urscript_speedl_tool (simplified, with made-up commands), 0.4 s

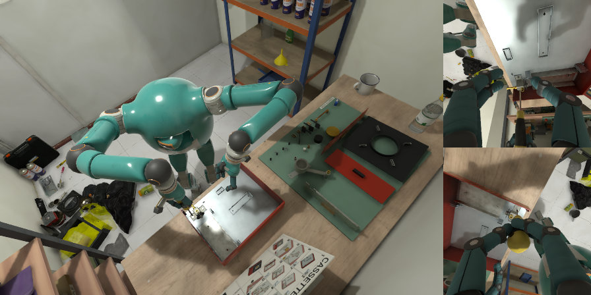R -250 766 277, -3 100 -3, -92 -1 38, 9, tips 0 -15 145, 12 -1 141, -12 22 147. L -98 830 380, -32 93 -17, 44 -1 -90, 46, tips 0 32 145, 12 -31 147, -12 -31 146. Base. Camera 972, -11 83 54, 99 13 0

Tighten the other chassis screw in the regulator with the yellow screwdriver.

right: speedl(in_tool([0.003, -0.003, -0.002, 0.00, 0.02, 0.00]), a=5)
right: rq_move(255)
right: set_thumb([0.000, 0.000, -0.003])
right: set_index([0.000, 0.005, 0.003])
right: set_middle([0.000, -0.002, -0.003])
left: speedl(in_tool([0.000, 0.000, 0.000, 0.00, 0.00, 0.00]), a=5)
left: rq_move(163)
left: set_thumb([0.000, 0.000, 0.000])
left: set_index([0.000, 0.000, 0.000])
left: set_middle([0.000, 0.000, 0.000])
set_base([0.000, 0.000, 0.000])
